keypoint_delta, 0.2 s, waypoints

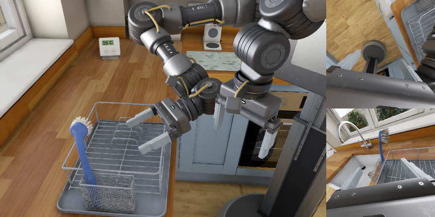R -62 421 478, -88 30 -37, -35 13 93, 110. L 170 383 429, 0 100 0, -65 0 76, 110. Camera 613, 0 58 81, 100 0 0

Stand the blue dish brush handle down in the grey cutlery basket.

done
